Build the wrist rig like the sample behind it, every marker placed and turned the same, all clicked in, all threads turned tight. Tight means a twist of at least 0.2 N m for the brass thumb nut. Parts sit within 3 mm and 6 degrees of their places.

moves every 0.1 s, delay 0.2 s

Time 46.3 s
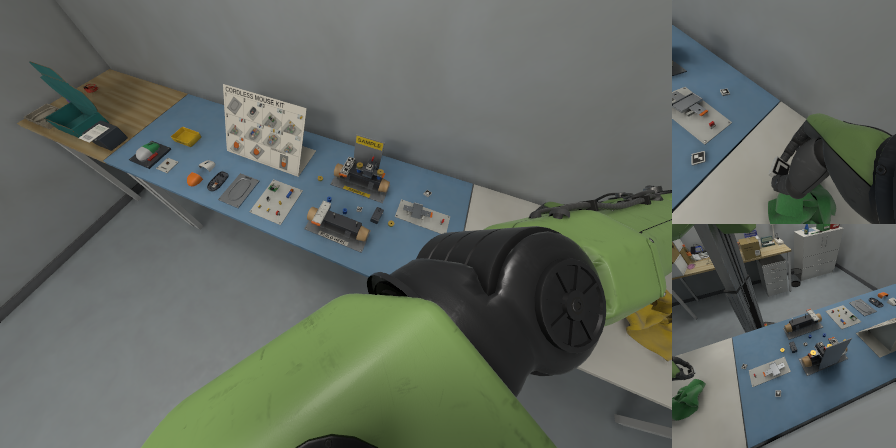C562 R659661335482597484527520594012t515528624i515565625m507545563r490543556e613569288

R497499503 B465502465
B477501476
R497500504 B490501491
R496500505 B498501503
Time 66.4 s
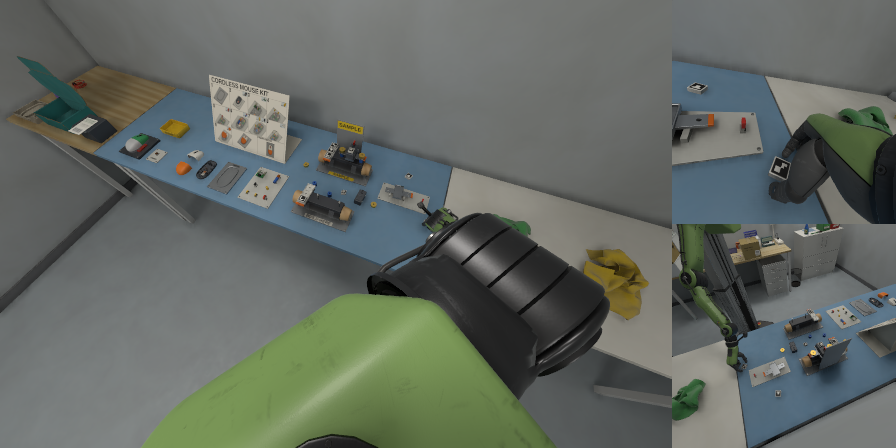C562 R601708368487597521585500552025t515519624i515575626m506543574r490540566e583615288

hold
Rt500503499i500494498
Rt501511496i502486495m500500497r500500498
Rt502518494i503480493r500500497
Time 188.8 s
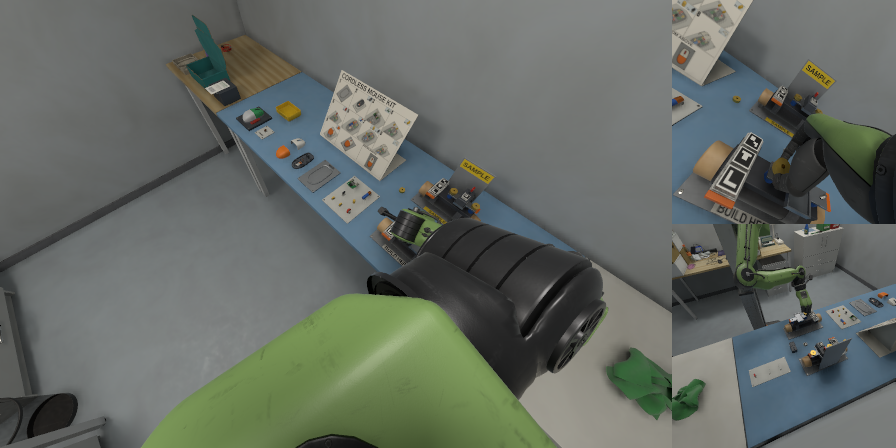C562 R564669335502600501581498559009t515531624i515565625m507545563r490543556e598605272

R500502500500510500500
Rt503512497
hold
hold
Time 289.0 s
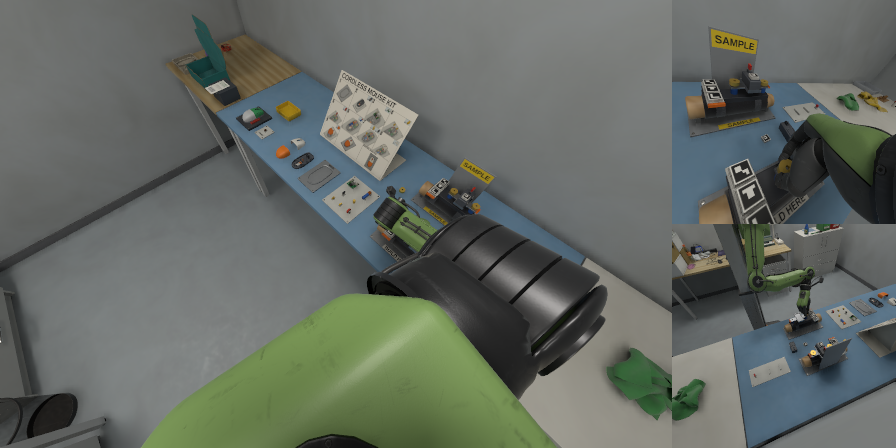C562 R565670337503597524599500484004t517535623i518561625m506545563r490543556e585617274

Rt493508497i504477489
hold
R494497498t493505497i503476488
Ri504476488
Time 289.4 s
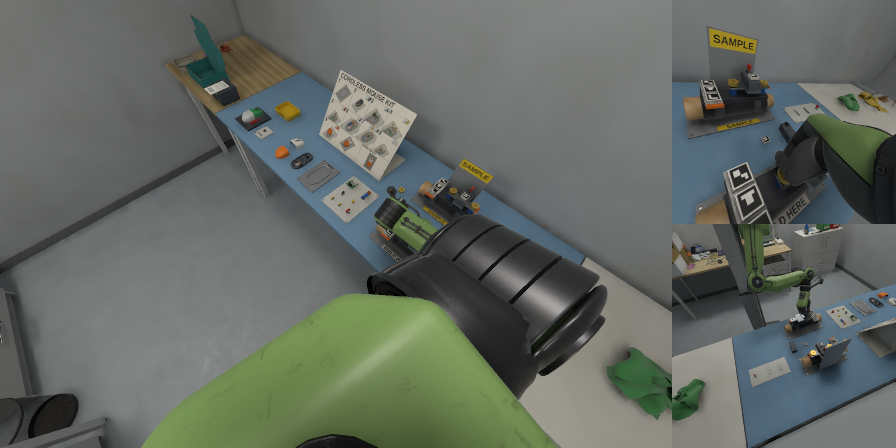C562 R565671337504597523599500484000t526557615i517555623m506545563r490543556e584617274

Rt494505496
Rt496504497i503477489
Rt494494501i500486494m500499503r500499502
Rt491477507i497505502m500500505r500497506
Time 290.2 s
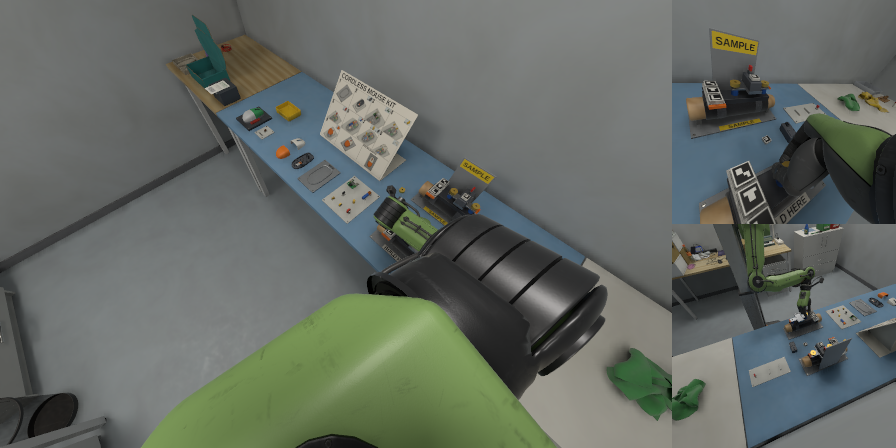C562 R565670337504597524599500484013t518528622i514569627m507544571r490541563e585617274

Rt499500501i500501500
R500501500i500498500
Rt501503500m500500502
Ri500498500
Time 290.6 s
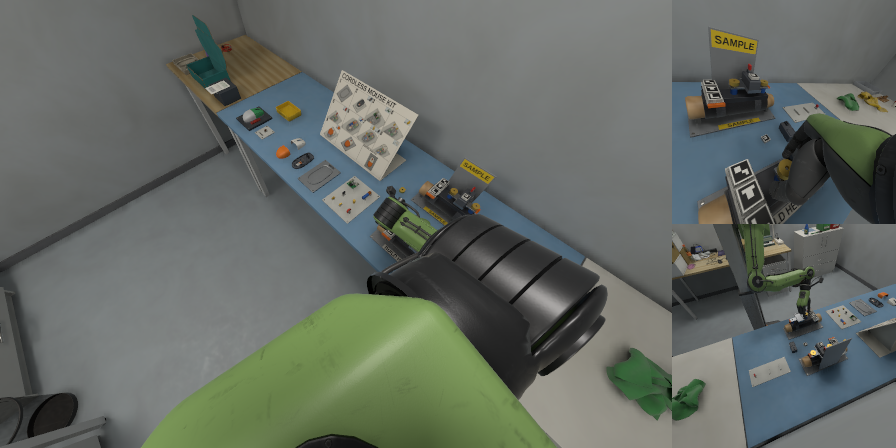C562 R564671337503597523599500484023t515521624i514574627m507544572r490540566e585617274

hold
hold
R500499498498496500500t500499500i500501500
R501499496497490500500t500499501
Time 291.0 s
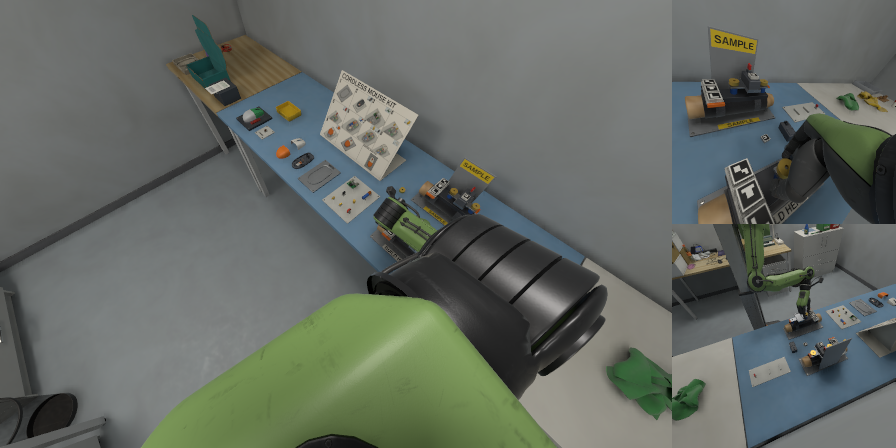C562 R564671337503597523599500484021t515522623i514573627m507544574r490540566e585617274

R501499496497486500500
R501499498497485500500
R500499500497484500500
R500500500497484500500
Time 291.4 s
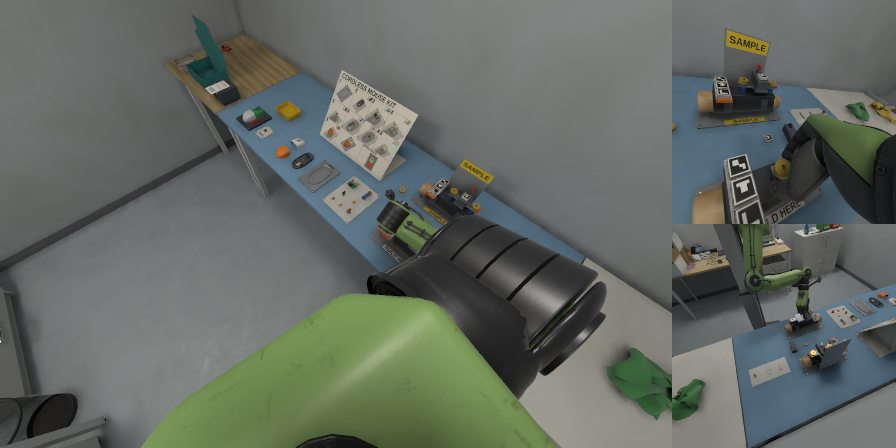C562 R565670335500598519600500501022t515521624i514574627m507544574r490540566e589614272

R500500500497485500500
R500500500497485500500
R499499500498484500500
R500500500498484499500
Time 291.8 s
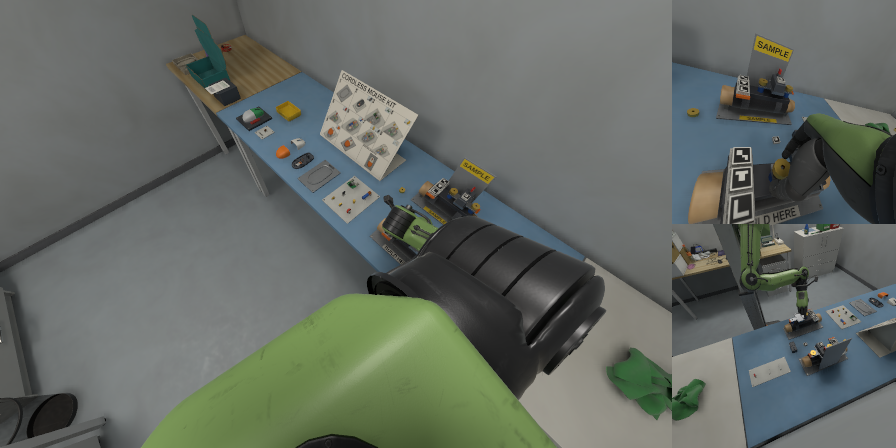C562 R565670335497599515598500521022t515521624i514574627m507544574r490540566e593611271

R500500500498484499500
R500500500498484499500
R499500500498483499500
R499500501498483499500
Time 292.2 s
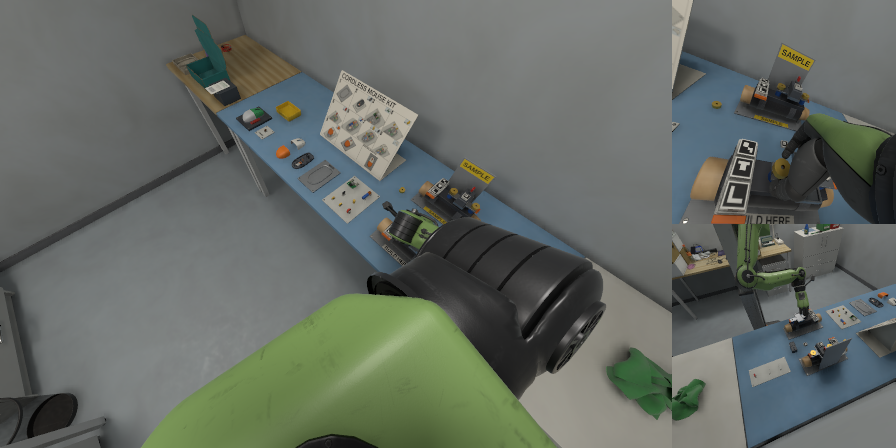C562 R565670335495599511589500546022t515521624i514574627m507544574r490540566e599605271

R500500501498484498500
R500500501497486498500
R499500500497489497500
R499500500496492496500
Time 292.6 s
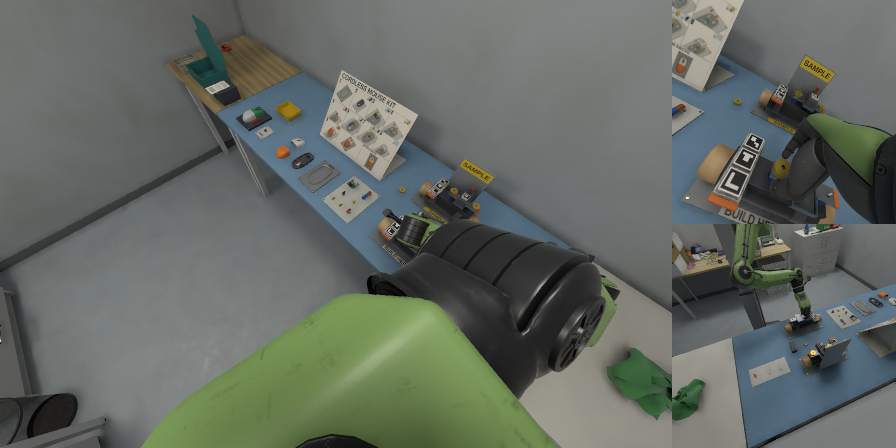C562 R565670335495600507577500563022t515521624i514574627m507544574r490540566e602600271

R499499501497495496500
R499499501497496497500
hold
hold
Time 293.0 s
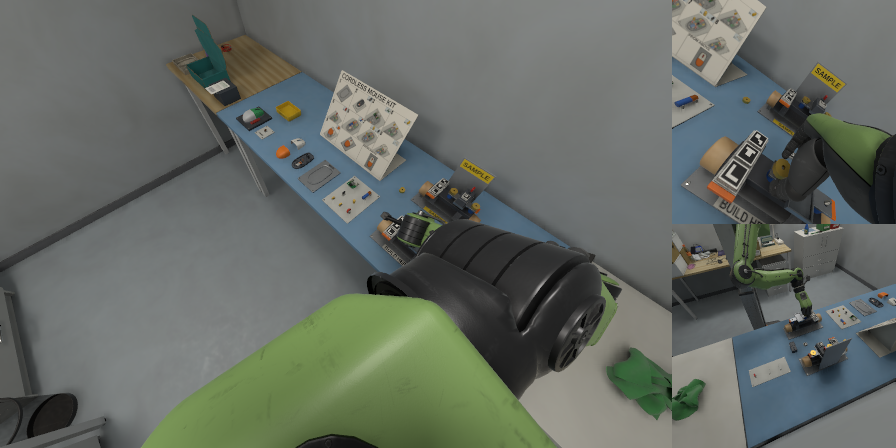C562 R564670335500600501570499572022t515521624i514574627m507544574r490540566e603600272

R500500500
hold
R500500500500500500500
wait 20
Rt500505500i501487500
Ri501486500
Rt499505500i501485499
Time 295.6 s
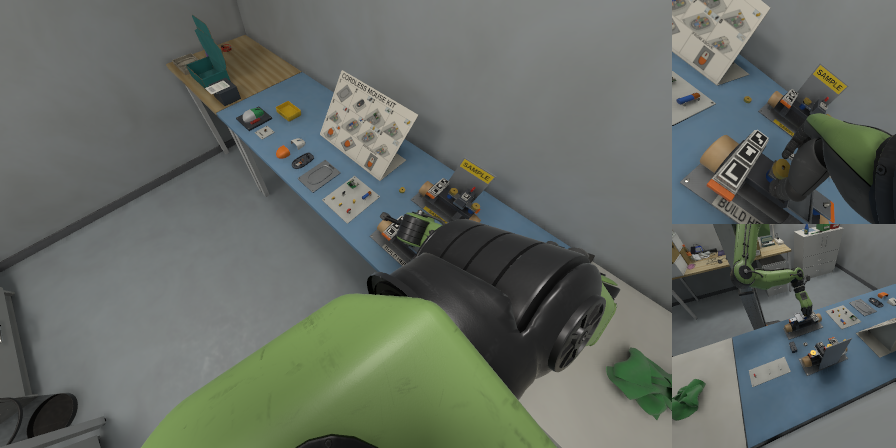C562 R564670335501600501569499572022t515522624i514574627m507544574r490540566e602600272

Rt500504500i501492499
Rt500504500i501492498
Rt500501500i501489498
Rt501507498i503482495m500500499r500500499
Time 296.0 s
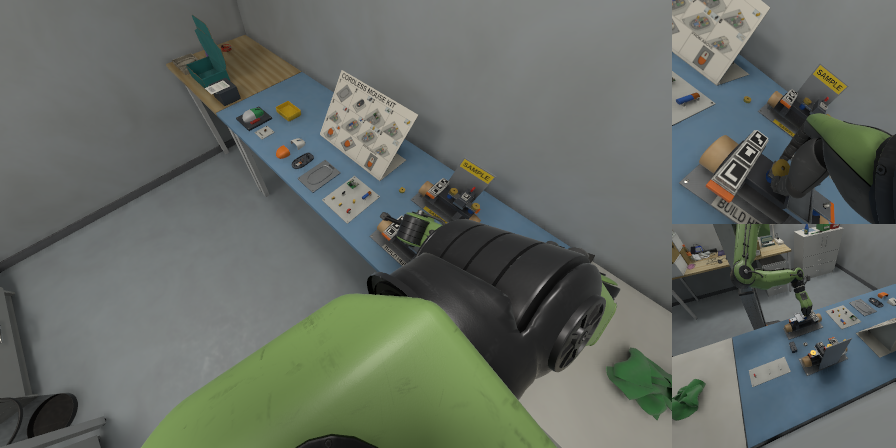C562 R564670335501600501569499572012t515527625i515564628m507544574r490540566e602600272

Rt501513496i504475492m500500497r500500497
Rt501517495i505472490
Rm500500497r500500497
Rm500500497r500500497
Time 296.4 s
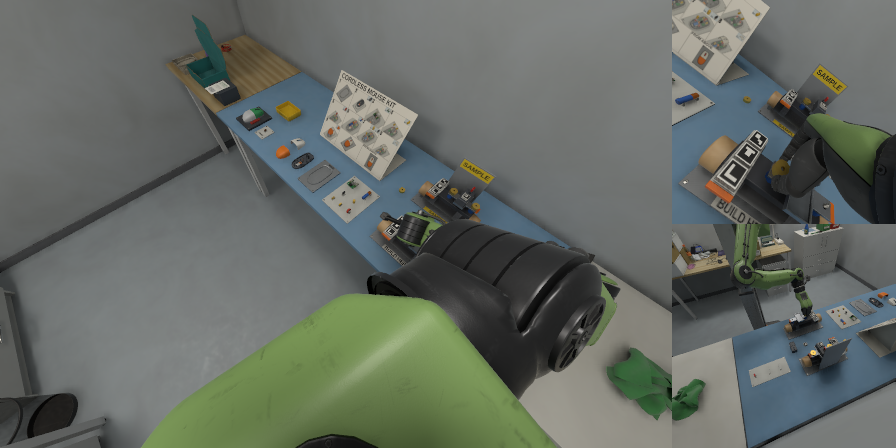C562 R565670335501600501569499572010t515528624i515562628m507544572r490541564e602600272

Rm500500497
Rt501517495m500500497r500500497
hold
Rm500500497r500501497
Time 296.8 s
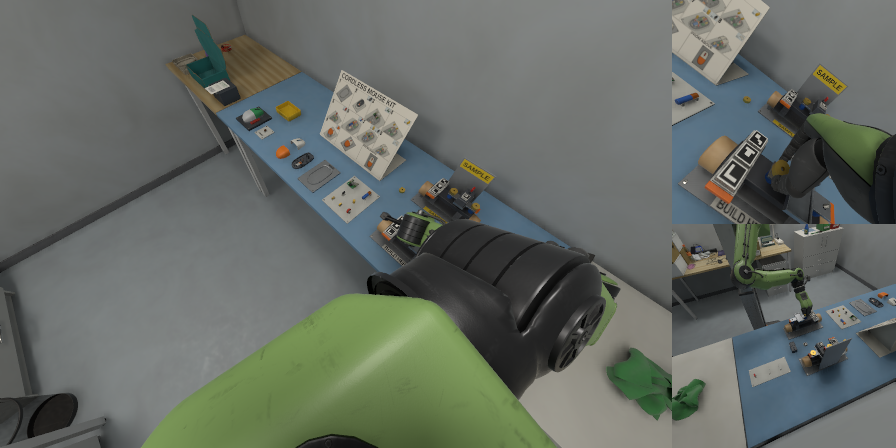C562 R565670336501600501569499572010t515528624i515562628m507544569r490541561e602600272

hold
Rm500500497r500501498
hold
hold
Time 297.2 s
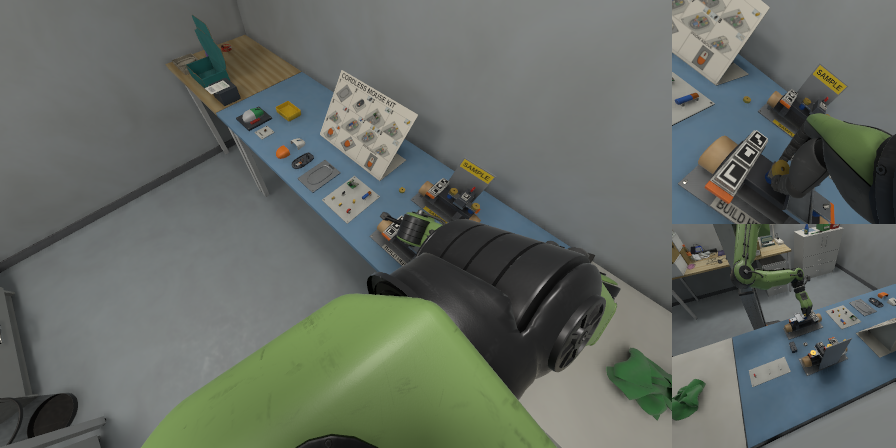C562 R565670336501600501569499572010t515528624i515562628m507544565r490542557e602600272

Rm500501498r500501499
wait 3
Rt501509497i502490497m500500501r500500501
Rt500496500i500504500m500500502r500499502
Rt498495500i501504500m500499503r500499503
Rt493497500i506502500m500499503
Rt488502500i512497500r500500502
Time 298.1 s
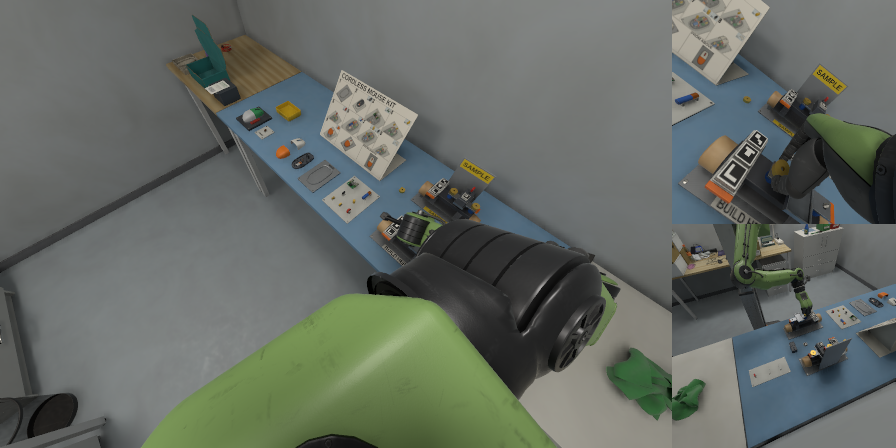C562 R565670336501600501569499572012t515527624i515564628m507545563r490542557e602600272

Rt486506500i513493500m500500502
Rt491508500i509492499r500500502
Rt500510500i500490499m500500502
Rt509514499i493485497
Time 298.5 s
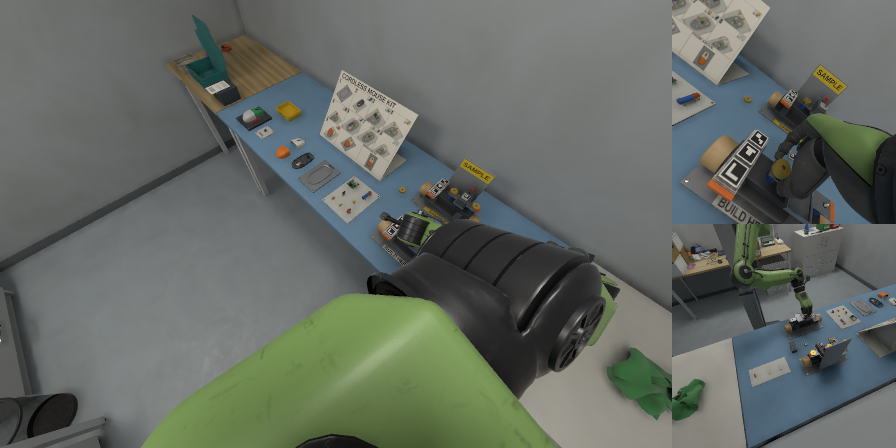C562 R564670335501600501569499572010t501528624i529562628m507544567r490542560e602600272

Rt513516497i491482494
Rt515511498i493485495
hold
Ri493485495r500500501
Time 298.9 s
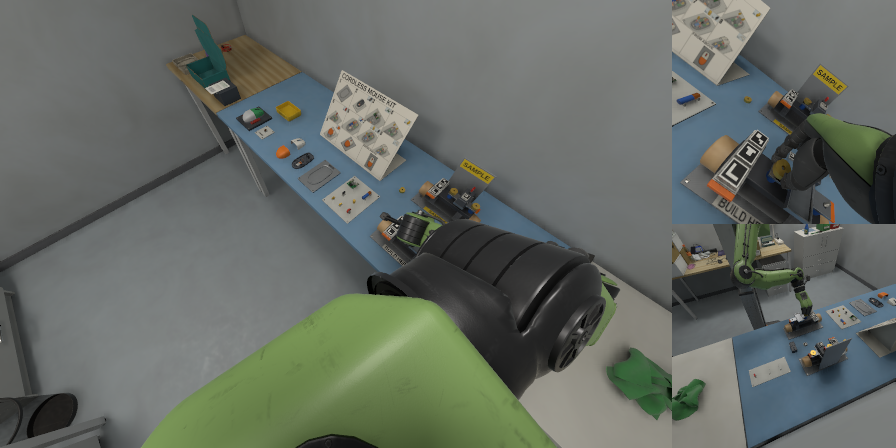C562 R564670335501600501569499572002t503534624i528557628m507544568r490542561e602600272

Rt515512497i493484494m500500501
Rt515513496i493484494
Rt516514495i494483493
Rt517515495
Rt517516495i496482494
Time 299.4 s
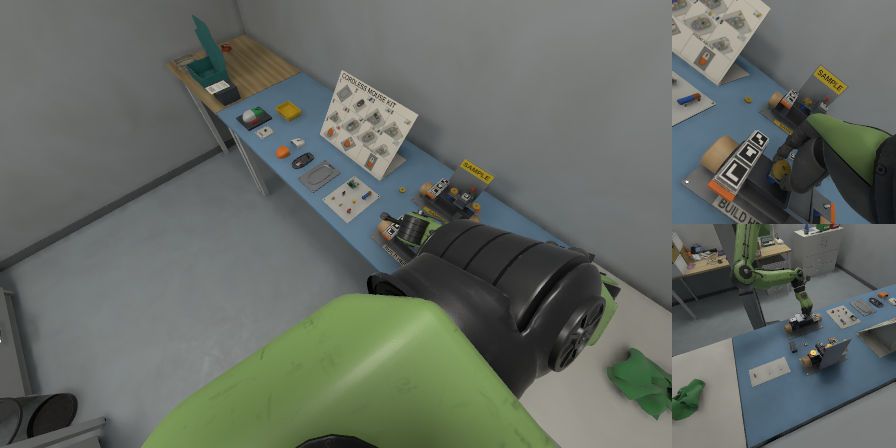C562 R564670336500600501569499573004t503532624i524559628m507544569r490542562e603600272

hold
Rt512496501i495503500
Rt511493501i496505499
Ri497505499
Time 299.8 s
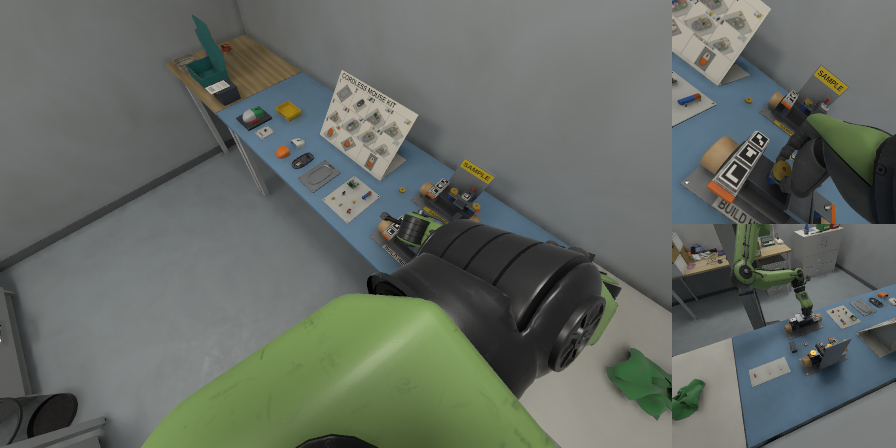C562 R564670336500600501568499573007t503531623i519560628m507544569r490542562e603600272

Rt499497500i503502499
Rt491501500i509498500
R499500500t487505500i513494500
Rt488507500i511493500
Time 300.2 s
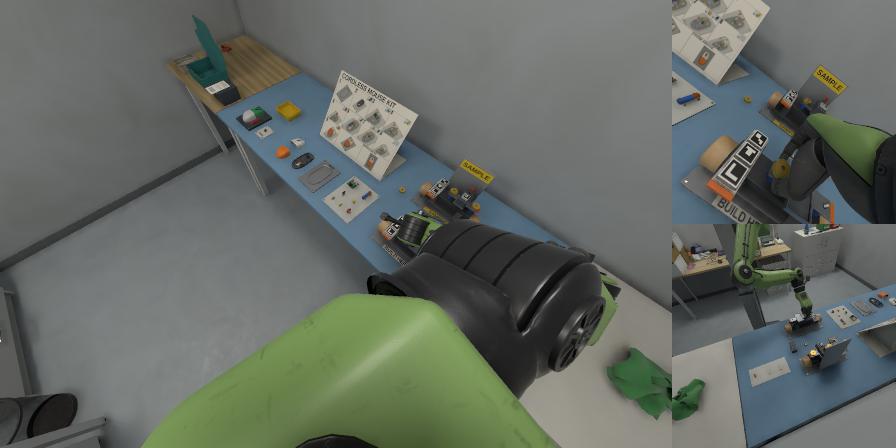C562 R564670335501600501569499572017t512524624i518567627m507544569r490542562e603600272

Rt496509500i504491499
Rt506513500i496487498
Rt513517498i491482495
Rt515511499
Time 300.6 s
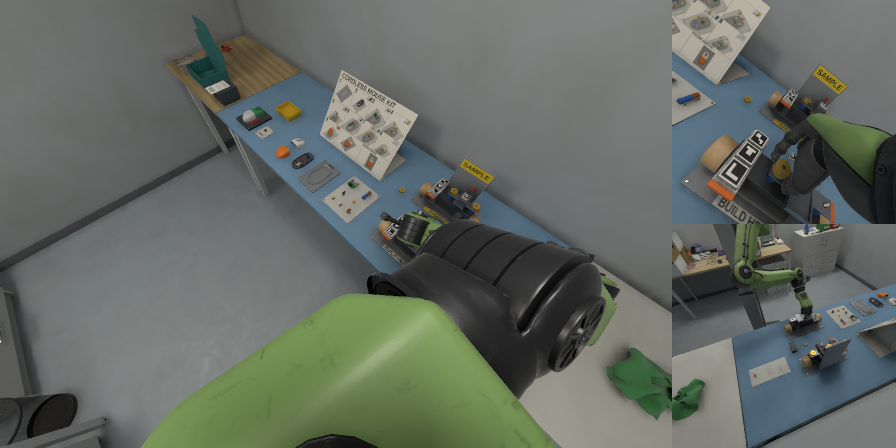C562 R564670335501600501569499572004t500532624i530558627m507544569r490542562e603600272

Ri493485495
Rt514511498
Rt514511497i493485495
Rt515512496i493484494
Ri493484494
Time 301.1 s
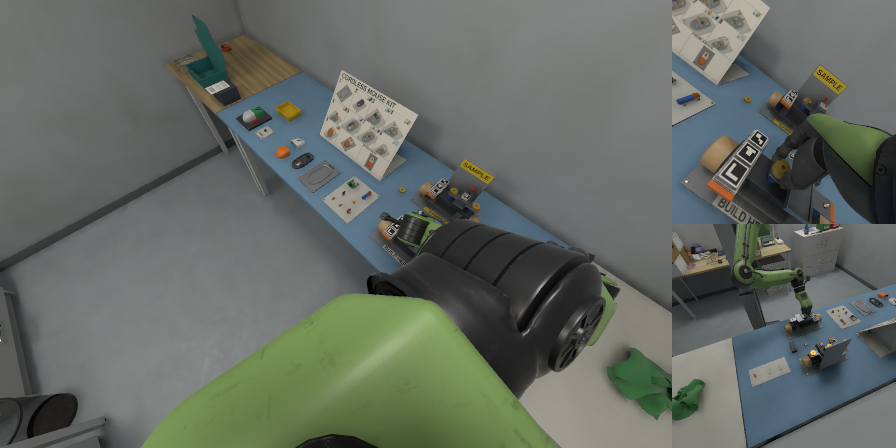C562 R564670335501600501569499572002t503533625i528558628m507544569r490542562e602600272

Rt515514496
Rt516514496
Rt516515496i496484494
Rt512516496i496483494
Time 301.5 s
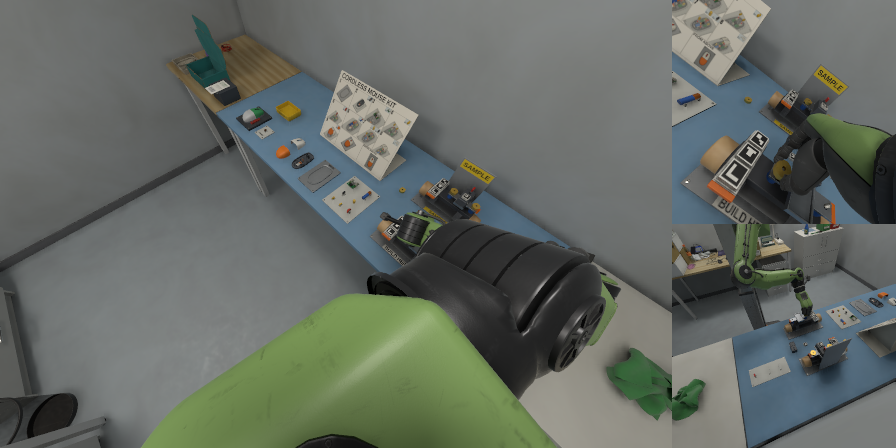C562 R564670336500600501569499573005t503531623i522559628m507544569r490542562e603600272

Rt510509498i498491496
Rt507497501i500501499
Rt507493501i501506500
Ri499506500
Rt505496500i496503500
Rt505498500i495501500
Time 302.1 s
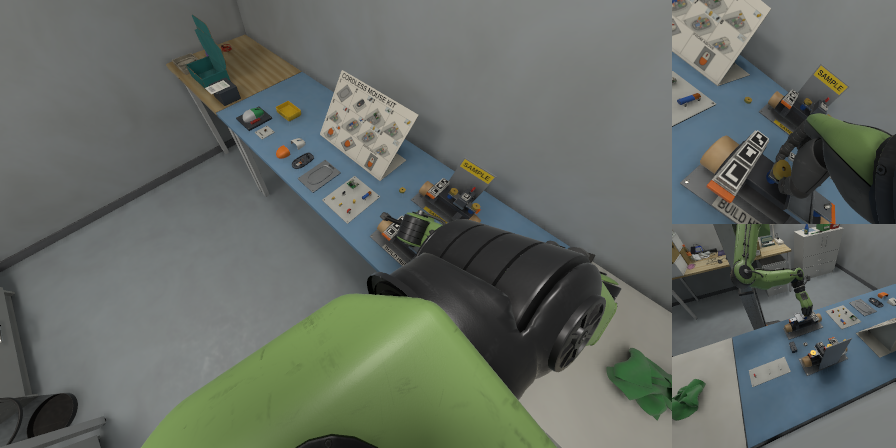C562 R564670336501600501569499573013t508526624i522564628m507544569r490542562e603600272

Rt506499500i495500500
Rt499500500i501500500
Rt500501500i500501499m500499503r500499503
Rt501501500i499502498m499499505r500498504
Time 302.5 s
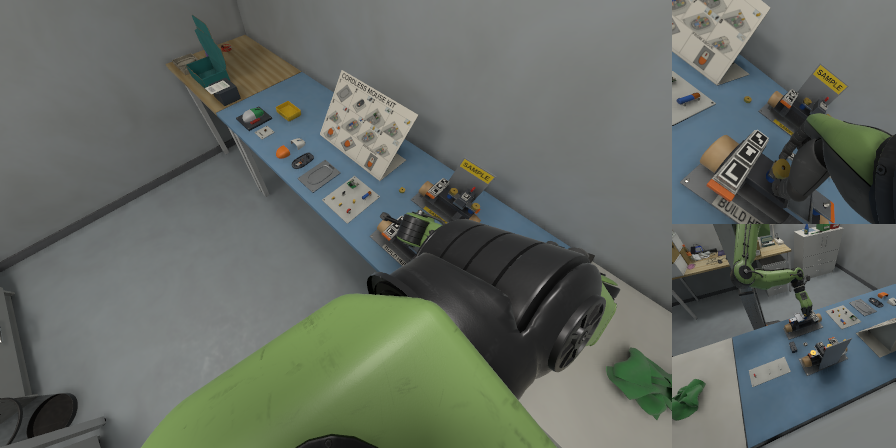C562 R564670335501600501569499572017t513524624i517567628m507544569r490542562e602600272

Ri497501498
Rt502501500
Rt501497500i499504499
Ri500504500
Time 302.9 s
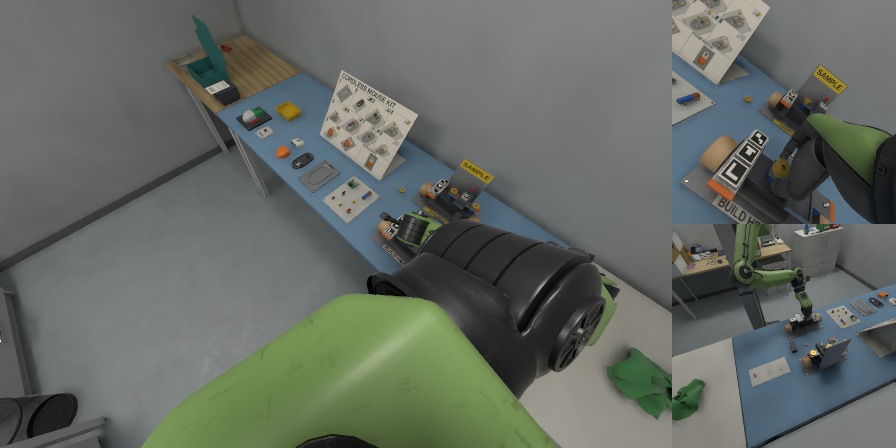C562 R564670335501600501569499572016t514524624i515568626m506543574r490540566e602600272

hold
hold
hold
Rt500502500i500498500
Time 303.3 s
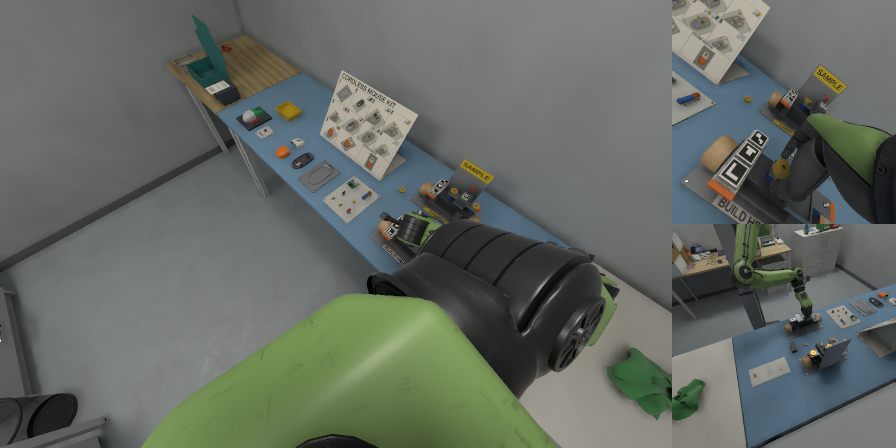C562 R564670335501600501569499572021t515521624i515572625m506543574r490540566e602600272

Rt500507499i500494499m500500499r500500499
R500498500t500502500i500498500m500501500r500501500
R500491500501500499500t500499500i500501500
R500485503502500497500m500500501r500500501
R502483513503500496500
R505487525504501496500t500495500i499504500
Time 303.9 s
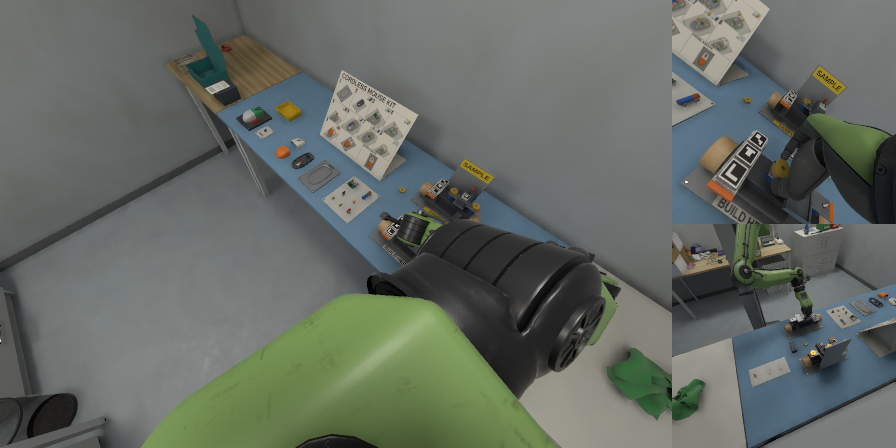C562 R564669335501600502569498572017t515524624i516570625m506544574r490541566e603599273

R509494538505503496500
R512501546504504496500
R513504551503504496500i500501500
R513505551502504497500
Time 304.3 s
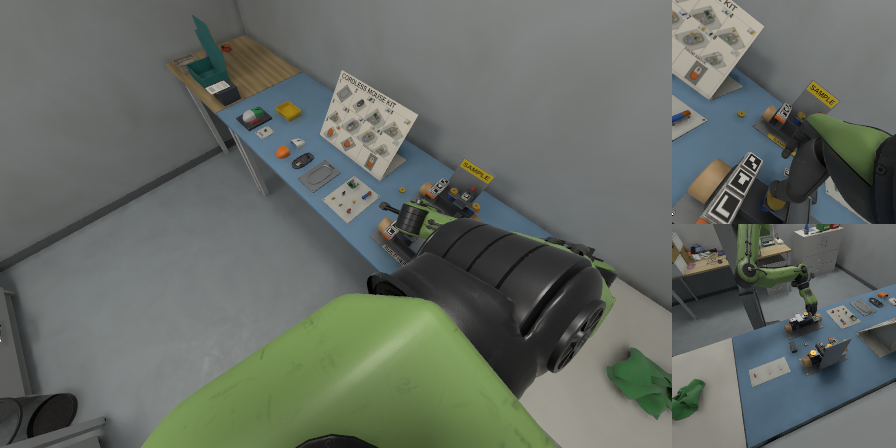C562 R567664345507600507570490571024t515520624i515574625m506543575r490540566e602599279

R512503551501505498500
R512502551501505499500
R512501552500505500500
R511501552499505500500
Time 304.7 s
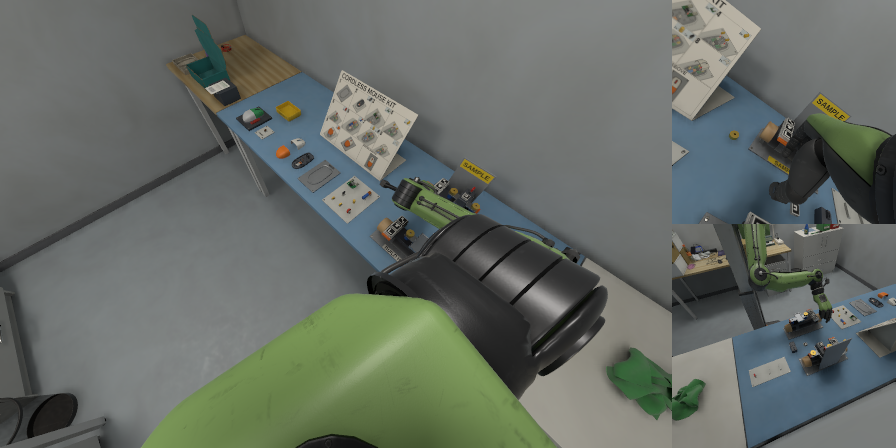C562 R572666369512599508575486565025t515519624i515575625m506543575r490540566e590608291

R508500551498505502500
R505499548497504503500
R502498538497503503500
R499498528498501503500
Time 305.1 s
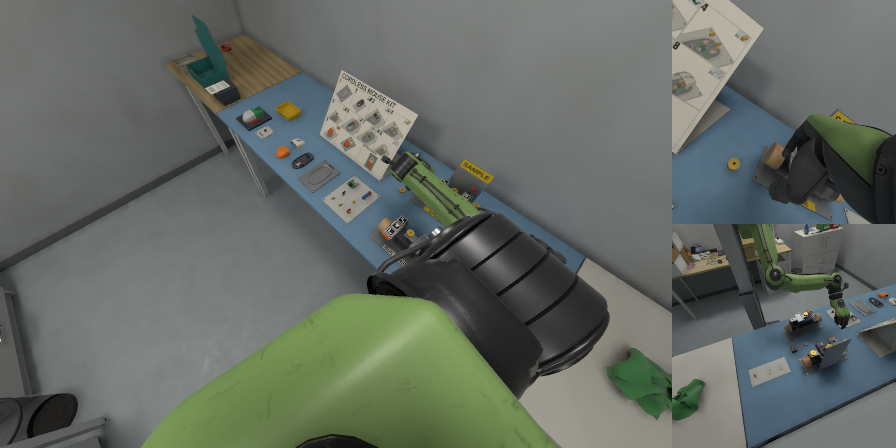C562 R576667390510599505580489560025t515519624i515575625m506543575r490540566e576610305

R498498519498501503500
R498498513
R498499506
R499500502
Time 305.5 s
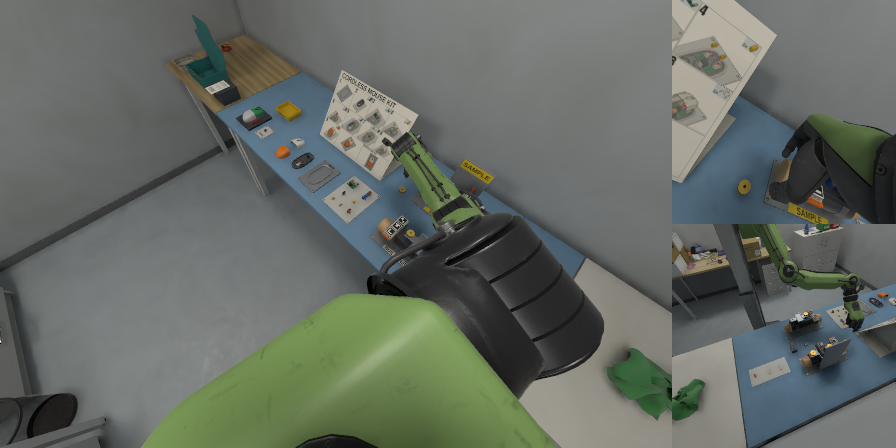C562 R576666400507600501581494558025t515519624i515575625m506543575r490540566e569609313

R500499500500500500500
hold
R500501500
R500506500e501506499
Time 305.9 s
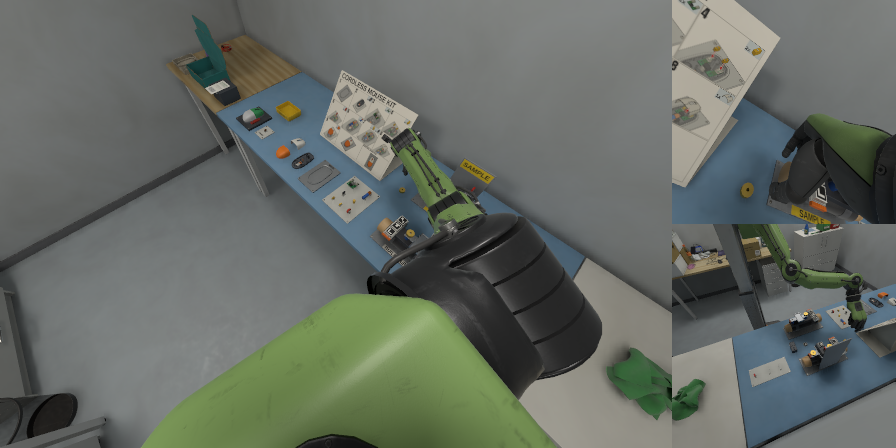C562 R575666402506600500581495558025t515519624i515575625m506543575r490540566e567608315

R499514500e501515499
R500522500e500522499
R500527500e499524500
R499528500e499524500
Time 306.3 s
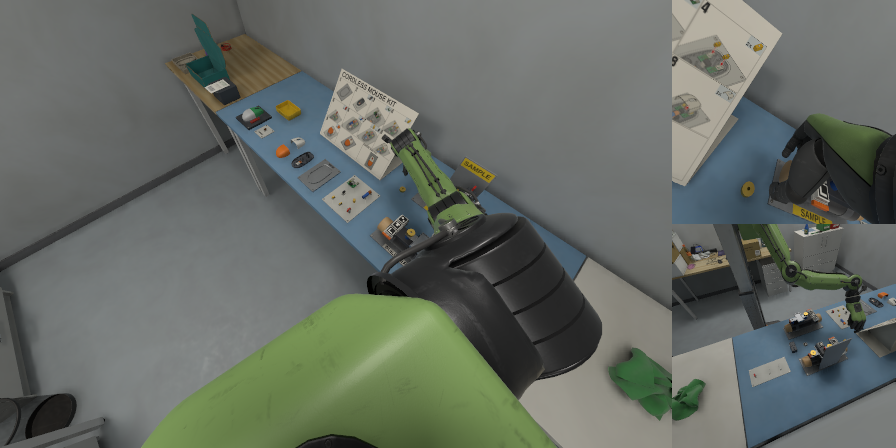C562 R575666402506600500581495558025t515519624i515575625m506543575r490540566e567610315

R499526500e499524500
R499521500e500523500
R500515500e502520500
R500507500
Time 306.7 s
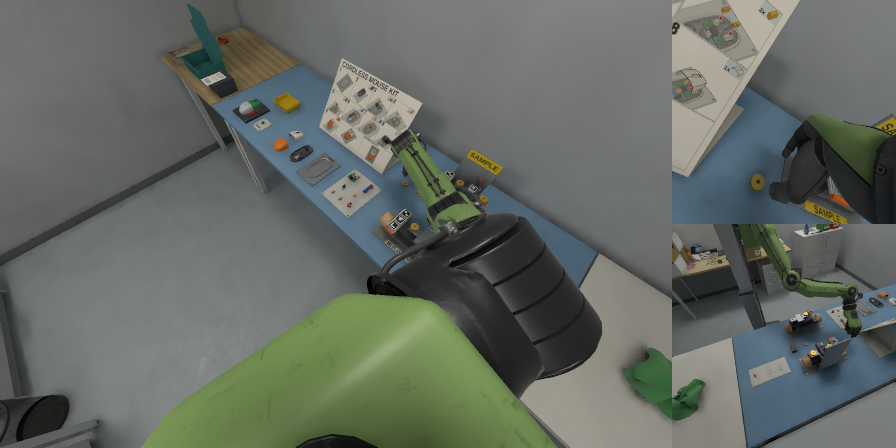C562 R575668402505600500581496558025t515519624i515575625m506543575r490540566e567609315

hold
hold
hold
hold
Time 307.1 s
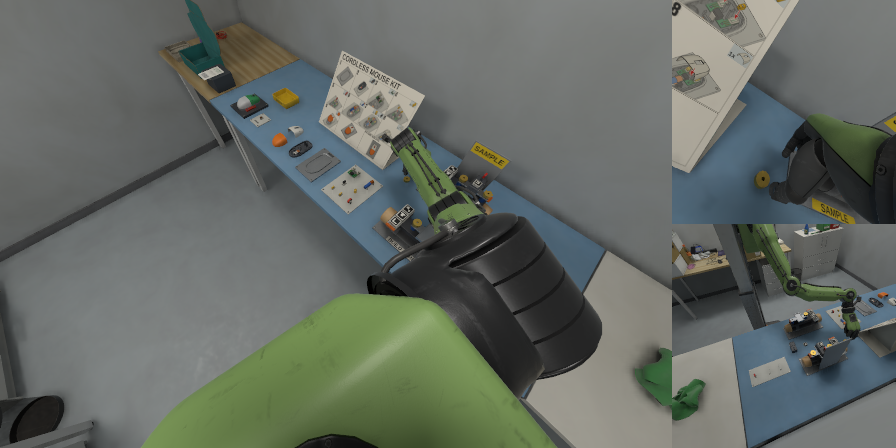C562 R575666402506600500581495558025t515519624i515575625m506543575r490540566e567608315

hold
hold
hold
R500505501500499500500
R500512502500498501500
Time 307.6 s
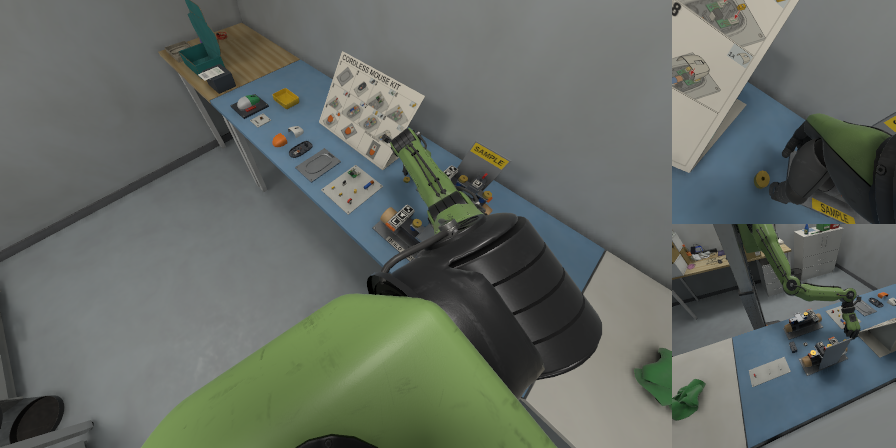C562 R575666402506600500581495558025t515519624i515575625m506543575r490540566e567608315

R500520502500497502500
R500524502500496502500
R500523501499496502500
R500518501500497502500
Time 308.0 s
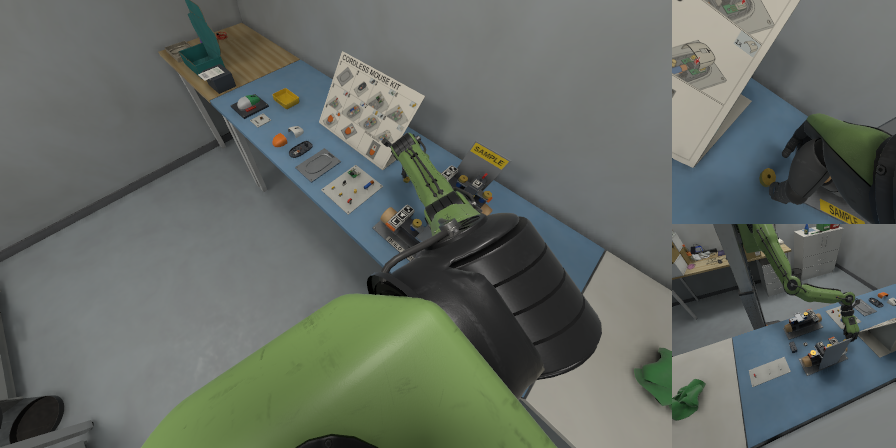C562 R575672403504600500579497561025t515519624i515575625m506543575r490540566e566609315

R500513501
R500510500500499501500
R500508499
R500506499
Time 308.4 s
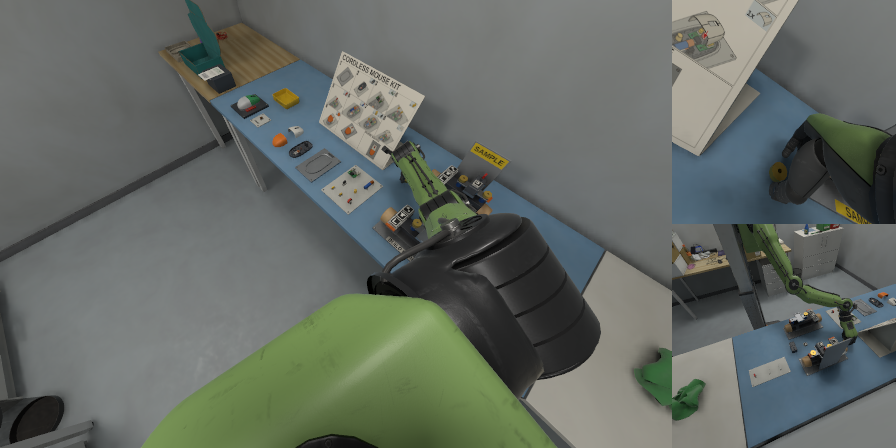C562 R575679403501600500577499564025t515519624i515575625m506543575r490540566e563610316

R500503500501500500500
hold
R499500500500500500500
hold
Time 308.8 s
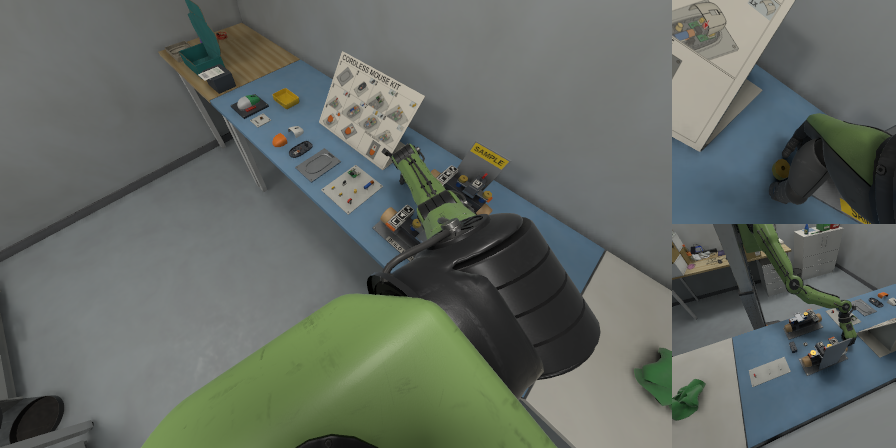C562 R575681403500600500577500564025t515519624i515575625m506543575r490540566e562610316

hold
R500500500
Rt500504500i500496500
Rt500512500i500488500
Ri500488500
Rt500510500i500492500
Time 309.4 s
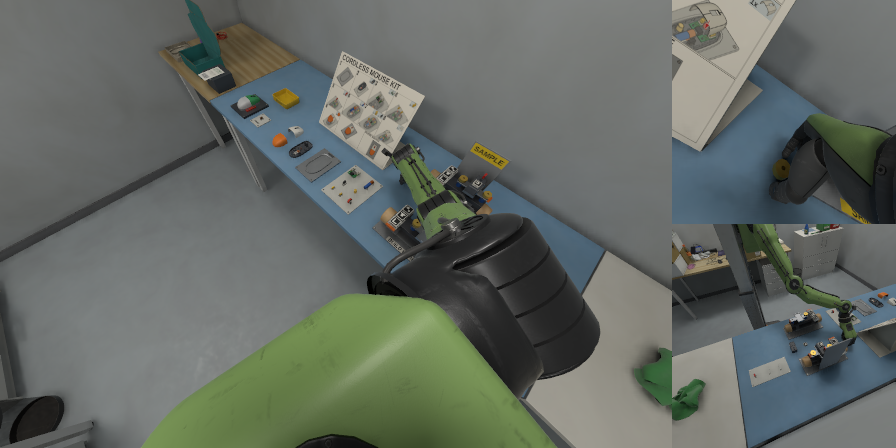C562 R575681403500600500577500564022t515521624i515573625m506543574r490540566e562610316

Rt500498500i500498499
Rt501503499i501493498m500500499r500500499
Rt502509497i502488496m500500497r500500497
Rt502514496i502486496
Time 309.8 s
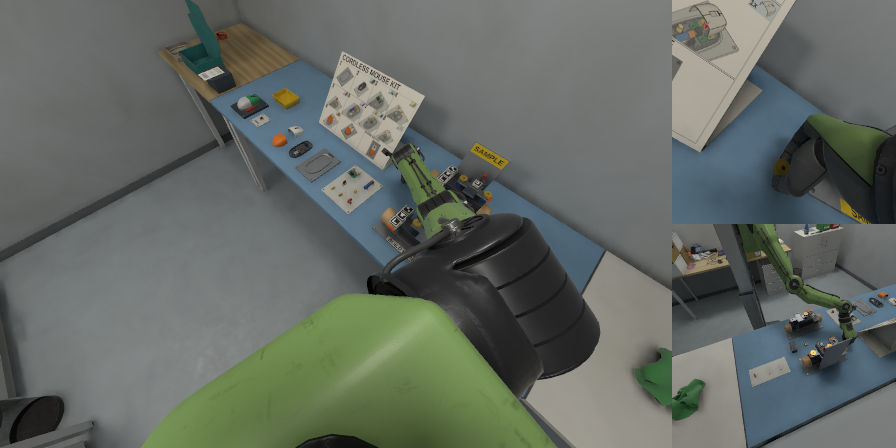C562 R575681403500600500577500564012t515528625i515566626m506543574r490540566e562610316

Rm500500497r500500497
Rm500500497r500500497
R500498500m500500497
R500492500500501499500m500500497r500500497
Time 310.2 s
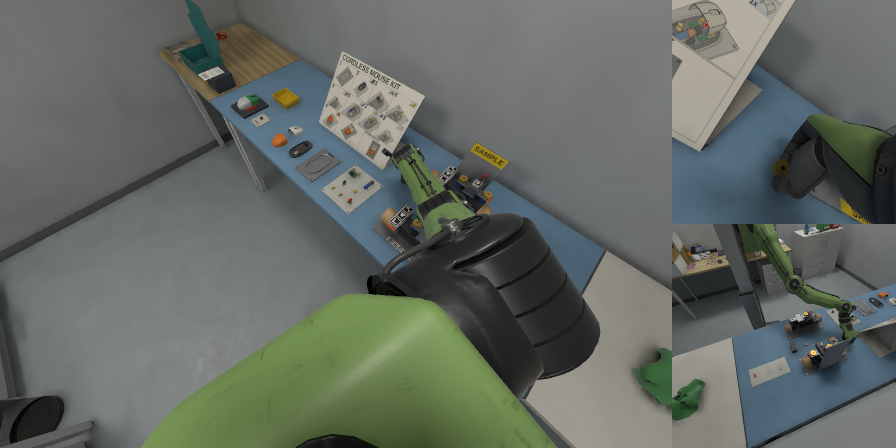C562 R575682403500600500577500564010t515528624i515564625m506543571r490540563e562610316

R500483500500502498500t501513497m500500497
R499471500500503497500m500500497r500501497
R501461501501503495500
R509453504502502494500m500500497r500501498
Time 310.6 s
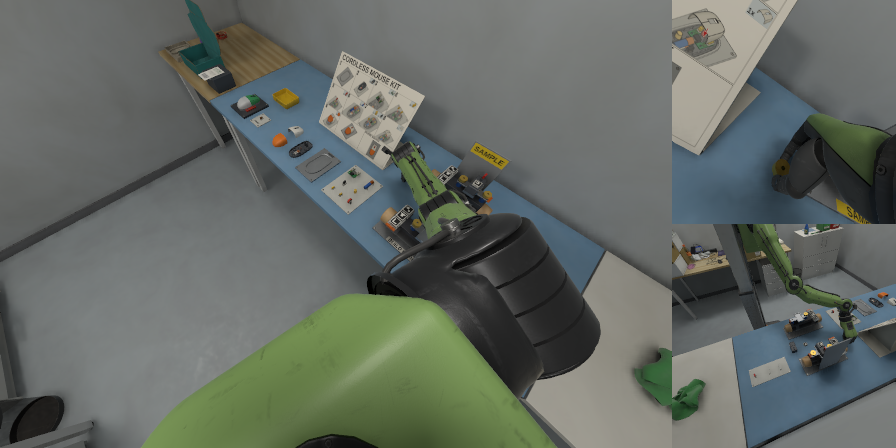C562 R575678403501600500578499563010t515528624i515564625m506544567r490540559e563609316

R519452507504500492500
R530459513507495491500
R539468516509491490500m500501499r500501499
R542473518509488490500
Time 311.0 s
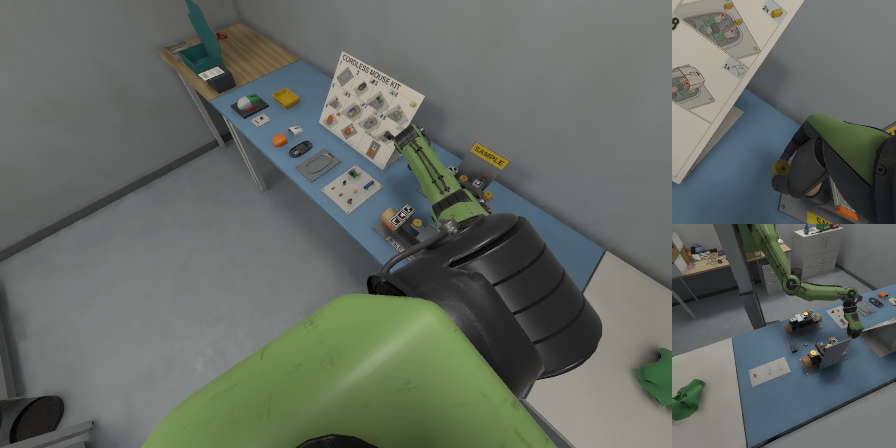C562 R579660405510599503579490561010t515528624i515564625m506544564r490541557e570606315

R541474519509487489500
R537473518509486489500
R533470516509485489500
R528469515508485489500
